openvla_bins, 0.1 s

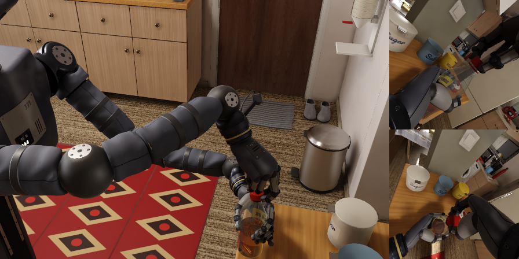R 146 138 867, 1 82 57, 72 39 -57, 21, tips 11 25 124, 24 58 125, 7 64 126, -10 43 56, -22 42 51. L 128 235 899, -42 58 -70, -91 -24 34, 27, tips 16 -23 122, 21 -69 124, 4 -62 125, -13 -68 121, -28 -99 105. Camera 1714, 0 -82 -58

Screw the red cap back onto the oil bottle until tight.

128 128 128 128 128 128 15 128 128 128 128 128 128 128 128 128 128 128 128 128 128 128 128 128 128 128 128 128 33 128 128 128 128 128 128 128 128 128 128 128 128 128 128 128
